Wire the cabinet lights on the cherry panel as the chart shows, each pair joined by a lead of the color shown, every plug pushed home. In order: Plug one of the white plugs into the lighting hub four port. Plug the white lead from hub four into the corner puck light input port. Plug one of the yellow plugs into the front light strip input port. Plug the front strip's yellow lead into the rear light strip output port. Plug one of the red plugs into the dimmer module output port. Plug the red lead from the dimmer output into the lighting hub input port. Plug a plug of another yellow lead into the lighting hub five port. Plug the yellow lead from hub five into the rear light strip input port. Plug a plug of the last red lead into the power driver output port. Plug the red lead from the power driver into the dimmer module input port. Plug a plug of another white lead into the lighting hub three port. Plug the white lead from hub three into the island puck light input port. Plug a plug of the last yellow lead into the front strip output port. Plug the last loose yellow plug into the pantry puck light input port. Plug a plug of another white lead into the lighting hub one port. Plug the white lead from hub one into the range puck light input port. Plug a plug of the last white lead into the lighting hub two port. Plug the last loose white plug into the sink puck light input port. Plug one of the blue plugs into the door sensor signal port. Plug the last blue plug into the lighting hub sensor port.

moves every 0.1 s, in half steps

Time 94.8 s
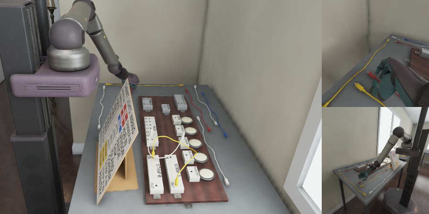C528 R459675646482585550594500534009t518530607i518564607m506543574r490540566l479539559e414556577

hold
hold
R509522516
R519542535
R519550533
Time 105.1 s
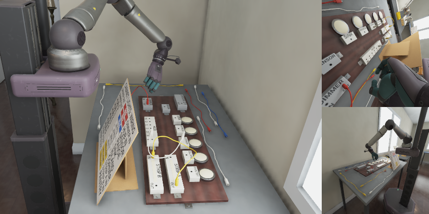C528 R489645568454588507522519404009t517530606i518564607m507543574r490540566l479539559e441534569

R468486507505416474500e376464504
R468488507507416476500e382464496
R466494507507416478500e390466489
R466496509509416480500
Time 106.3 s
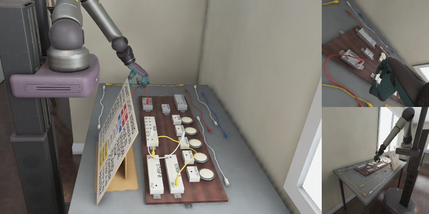C528 R476647571490598482598512513009t517530606i518564607m507543574r490540566l479539559e406520562

R470526501510416508500
R472528497510414510500
R472530495508414512500
R472530491507416516500e598500505
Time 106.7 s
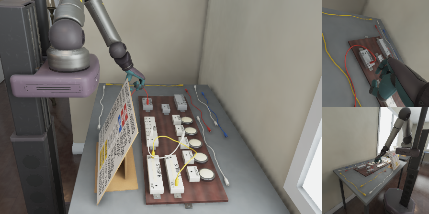C528 R471652571494598482580515557009t517530606i518564607m507543574r490540566l479539559e415518562

R474532489507416518500
R476534485505416520500
R479534483505418520500
R483534479503418522500e612524493
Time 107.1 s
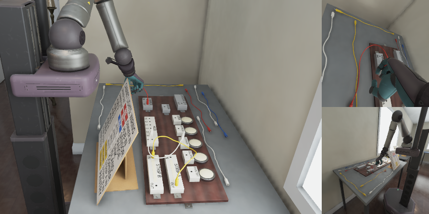C528 R467658570493598481544520588009t517530606i518564607m507543574r490540566l479539559e432519563

R485534478503418524500e606530491
R485534472501418526500e598538491
R487534468499418528500e586544495
R485532462499418528500e570550500
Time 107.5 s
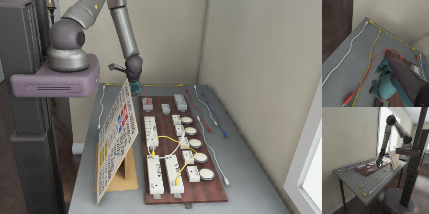C528 R464663566489597478497521598009t517530606i518564607m507543574r490540566l479539559e447525562

R487532458497420530500e554558508
R487530454495420532500
R490530452493420534500
R491528454491422534500
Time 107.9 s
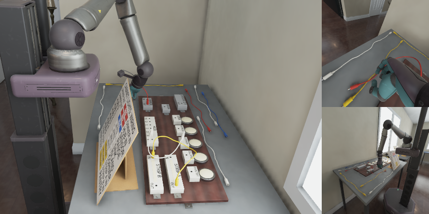C528 R462668560484594471451518585009t517530606i518564607m507543574r490540566l479539559e455534563

R495528456491422534500
R497526458491424534500
R499524464489430532500
R501522470489438530500
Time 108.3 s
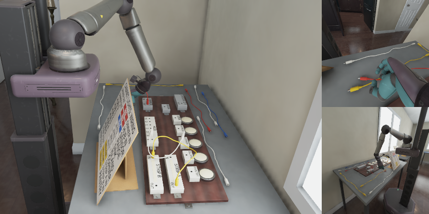C528 R461672553482589459417509556009t517530606i518564607m507543574r490540566l479539559e457547567

R503518476491450524500
R503514482491460520500
hold
R500504494
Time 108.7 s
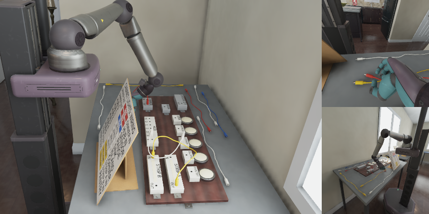C528 R462675549483585450406501533009t517530606i518564607m507543574r490540566l479539559e456555569

R498500496500496502500
hold
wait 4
R498500500
R496500500
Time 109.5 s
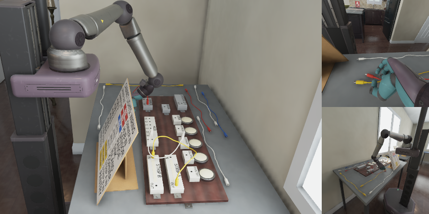C528 R462675549483585450405500532009t517530606i518564607m507543574r490540566l479539559e456556569

hold
hold
hold
hold
R478522487
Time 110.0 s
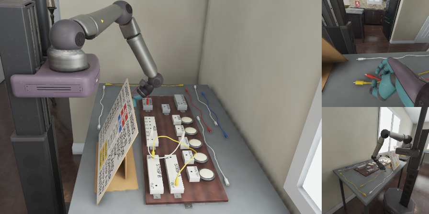C528 R461675549483585450405500532009t517530606i518564607m507543574r490540566l479539559e456556569

R461542479
R461550477
R476542485500498498500t500505500i500495500
R490530494
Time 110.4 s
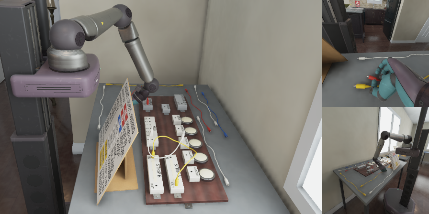C528 R456682546483585449405500532007t517531606i518563608m507543574r490540566l479539559e455561570

R496520498
Ri501495500
Ri501495500
R498502498t500497500i500499500
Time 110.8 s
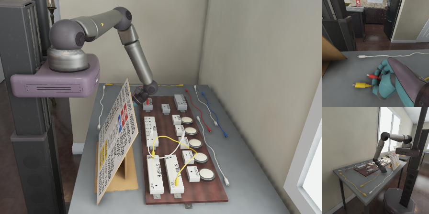C528 R456684547484585449405500531001t518535607i519558608m507543574r490540566l479539559e455563570

Rt500501499i500497499
Rt500505497i500495497m500500497r500500497l500500498
Rt500506497i501494497
Ri501494497m500500497r500500497l501500497
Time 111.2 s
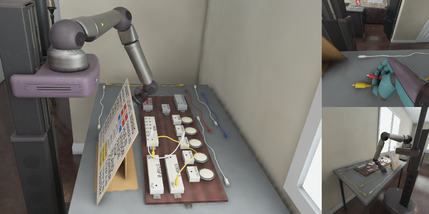C528 R456684547484585450405500531000t518535605i519557607m507543571r490540564l479539558e455563570

Rt500505498m500500497r500500497
Rm500500497l501500498
Rt500506498m500500497r500500497l500500498
Rm500500497l500500498
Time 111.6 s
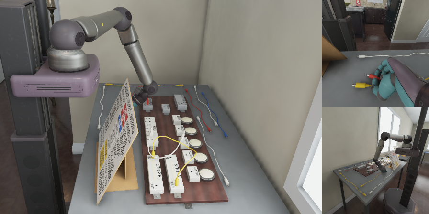C528 R456684547484585449405500531000t518535606i519557607m507543567r490540560l479540555e455563570

Rm500500497r500500497l500500498
R496492498500498500500
R490472498502492500500t500507497i501493497m500501498r500501498l500501498
R476446499506484502500m500501498
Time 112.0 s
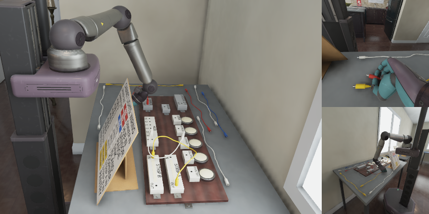C528 R455682546485585450404500529000t518535606i519557608m507544564r491540558l479540552e455562570

R456420501512472504500
R434402506518466509500m500501499r499501499l500501499
R418392513524462513500
R411386523527464517500
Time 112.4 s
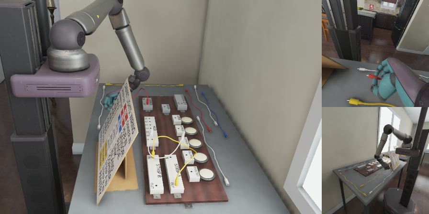C528 R445667548490589457401494510001t517535606i519556608m507545563r490541557l478541551e446546571

R417382533533468519500r500502499
R443382542541472519500
R493388548553478518500
R545404545563482518500
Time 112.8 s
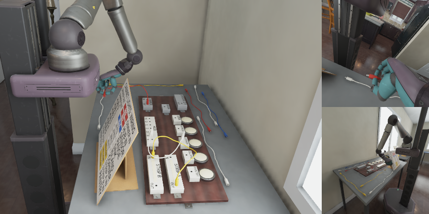C528 R438649557486597478402484492001t517535606i519556608m507545563r490543556l478541551e439526565

R595434529567482518500
R628464508567482518500
R644492488568484516500
R647514473570490514500
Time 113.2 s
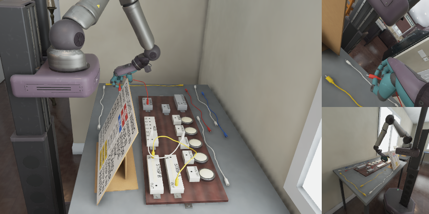C528 R458643560476596514405480476001t517535606i519556608m507545563r490543556l478541551e455519555

R645532460572496512500
R640546450576500512500
R632562444578500510500
R616574444578500510500
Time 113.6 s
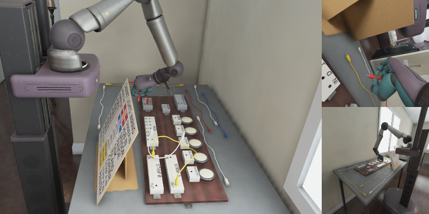C528 R480650554469581551407485467001t517535606i519556608m507545563r490543556l478541551e480530542

R592582449572502510500
R565582458564504510500
R541574469550504510500
R523558481538504507500
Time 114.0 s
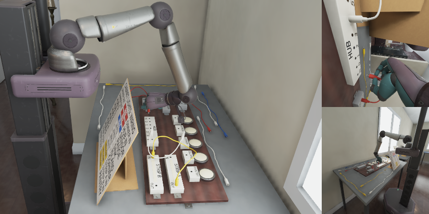C528 R491662549466557575407490465001t517535606i519556608m507545563r490543556l478541551e498550527

R510536490522502505500
hold
hold
hold
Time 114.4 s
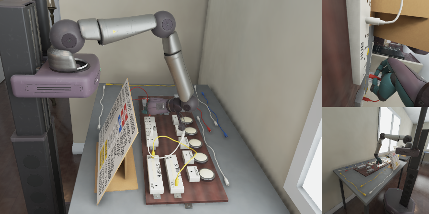C528 R492665548465551579407491465001t517535606i519556608m507545563r490543556l478541551e501557522

hold
hold
hold
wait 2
R498504496504500496500
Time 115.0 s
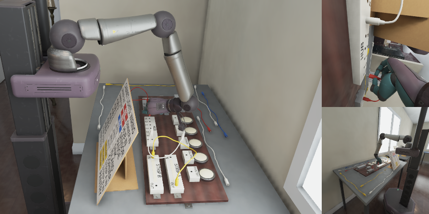C528 R492665548465551579407492465001t517535606i519556608m507545563r490543556l478541551e501557522

R498510496506500494500
R498514496
R498514498
R498510498
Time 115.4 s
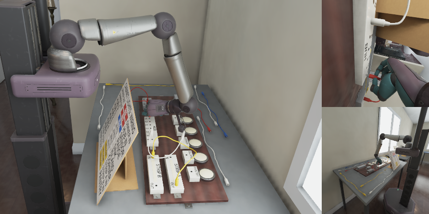C528 R492667548467550580407495464001t517535606i519556608m507545563r490543556l478541551e502559522

hold
hold
hold
Rt502509495i502491495
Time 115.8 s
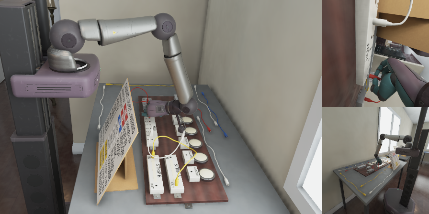C528 R492668548467550580407495464001t517535606i519556608m507545563r490543556l478541551e502559522

R500502498t502516491i503485490m500500501r500499501l500500501
R500504498t504522486i505480485r500500501
Ri504479485
R500506498t504522485m500500499r500501499l500500499
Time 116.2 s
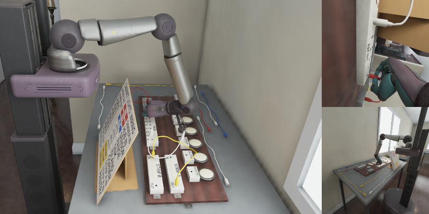C528 R492668548467550580407495464000t517536606i519557608m507545564r490543557l478541552e502560522

R498506498
R498506498i505478484
hold
hold
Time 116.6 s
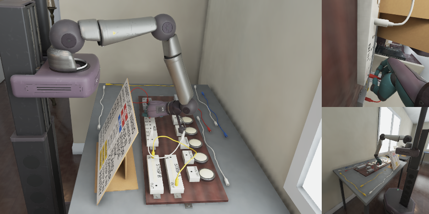C528 R492669548467550580407495464000t518536606i518557608m507545563r490543556l478541551e502560522

R498504498
hold
R498508498
R498514498
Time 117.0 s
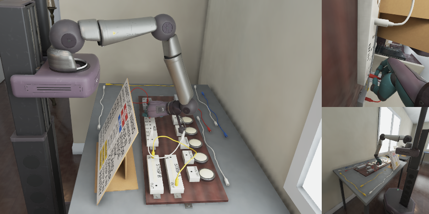C528 R492669548467550580407495464000t518536606i518557608m507545563r490543556l478541551e502560522

R498516498
R498518496
R498516496
R500512494
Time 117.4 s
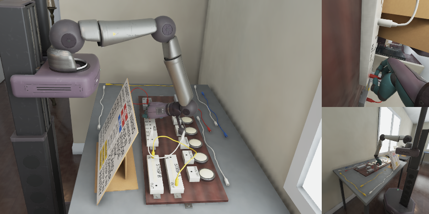C528 R492670548467550580407495464000t517536606i518557608m507545563r490543556l478541551e502562522

hold
hold
hold
R498504496t502512494i502487493
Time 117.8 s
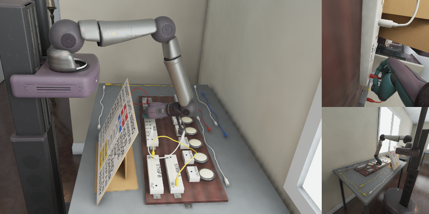C528 R492671548467550580407495464000t516537605i518557609m507545563r490543556l478541551e502562522

R498498498t501500500i500499500
Rt500498500i498502499
R500492498t501495500i494504498
R500470492t500490501i497510498m500499503r500499502l500500501
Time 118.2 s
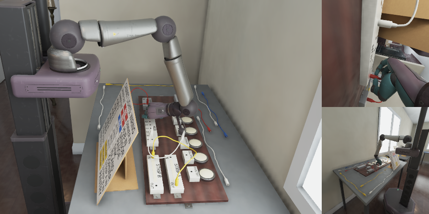C528 R492670548467550580407495465004t516533605i518560608m507545563r490543556l478541551e502562522

R502450484500500500500t501492502i498509499m500499507r500500504l501497503
R501446480488502496500t501496501i499505500m500498507r500499504l501498505
R499456478474506493500m499500506r500497504l501499503
R495468476460508489500i500499500m499500505r500497504l500500502
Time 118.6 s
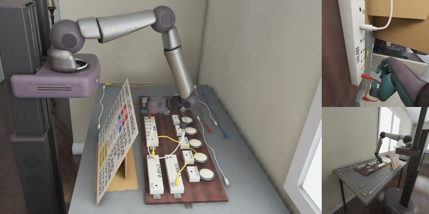C528 R493663545470557576406494467013t517528607i517567608m506543571r490541561l478539555e501553522

R491476474448510486500r500500503l500501503
R485482470438514486500r500501504
R479488467432518486500t500501500i500499500m500500501r500500503l501500504
R467498469428520488500t501504498i501496498l501499502
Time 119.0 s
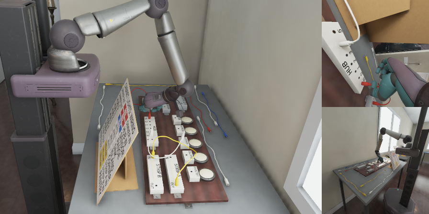C528 R491661540480582554403492477012t517528607i517567608m506543574r490541565l479540559e493541531

R455506475424520492500t500502500i500497500
R440516486424520492500t501505498i501495498m500500499r500500499l500500499
R428524496422518494500t500499501i500501501m500500501r499500500l500500501
R420530508422514492500t501503499i501496499m500500499r500500499l500500499
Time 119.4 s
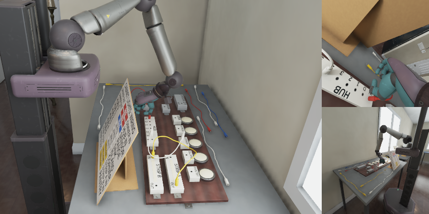C528 R482665536488598517401489492007t518531606i518564607m506543574r490540565l479539559e481538546

R415532515422508490500t500497501i500501501m500501501r500500501l500500501
R417534525422504486500t500499500
R427534528424500484500i499502501
R445532528432500484500
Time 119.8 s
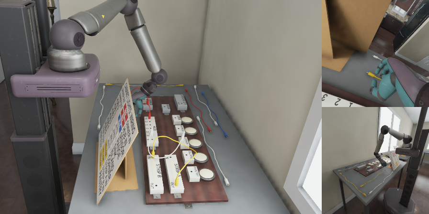C528 R469671539495597475400494498009t518530606i518564608m506544574r490540566l479539560e462545564

R465530527440502484500
R481526523450504488500
R489522518460504493500
R494514512
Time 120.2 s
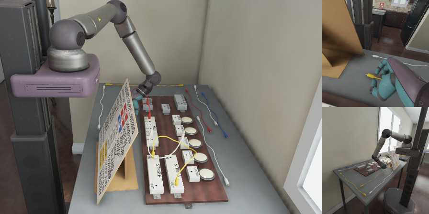C528 R467674542499586449400500500009t518530606i518564608m506544574r490540566l479539560e450556572

R496506506488502498500
hold
hold
R498500498
hold
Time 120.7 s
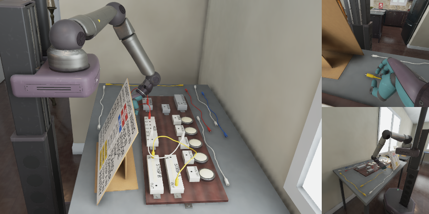C528 R466675542500584446400500501009t518530606i518564608m506544574r490540566l479539560e448559572

R488512488500498500500
R471534473502496500500
R465548467502494502500
R473548473
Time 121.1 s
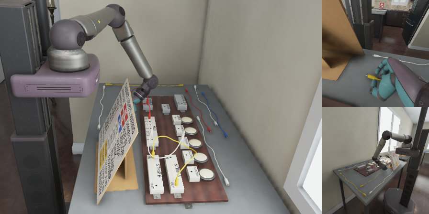C528 R463679539500585447400500499009t518530606i518564608m506544574r490540566l479539560e448561573

R486536486t500505501i501495500
R494526494
R498516498t500504500i501495500
R498508498i501495500
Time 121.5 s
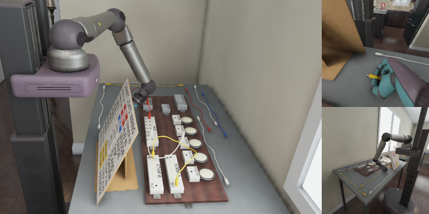C528 R462684538500585447400499498003t518534607i519560608m506544574r490540566l479539560e448565573

Ri500495500
Rt500498500i500499499
Rt499502499i500496498m500500499r500500499l500500499
Rt500505498i501494497m500500497r500500497l501500497
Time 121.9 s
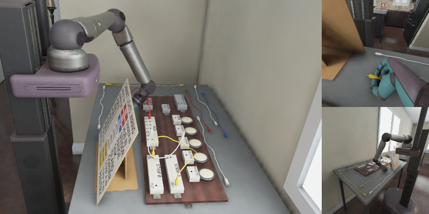C528 R462684538500585447400499498002t518534606i519557607m506544574r490540566l479539560e448566573

R500498498t500506497i501493497
R504480498508502506500t500506497m500500497r500500497
R510458496518506513500t500507497i501493497m500500497r500500497l501500497
R524432493531512519500t500504498i501496498m500500497r500500497
